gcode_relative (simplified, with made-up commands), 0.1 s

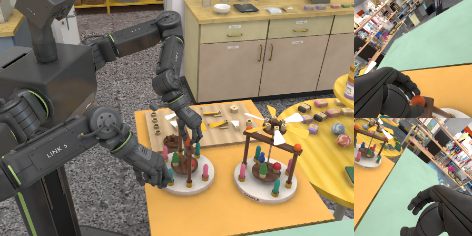R 454 -251 334, 0 0 -100, 99 17 0, 30, tips 12 18 104, 20 61 105, 6 60 105, -8 34 55, -18 33 50. L 473 63 231, 1 0 -100, -94 34 -1, 15, tips 13 -25 104, 20 -52 105, 5 -54 105, -8 -34 48, -18 -34 44. Base. Camera 668 -802 909, -22 80 -56, 97 26 -1

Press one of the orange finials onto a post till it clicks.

T1 G91 G1 X0.0 Y0.0 Z0.0 A0.0 B0.0 C0.0 S30.0
T2 G91 G1 X0.3 Y0.3 Z-0.1 A0.0 B0.0 C0.0 S0.4
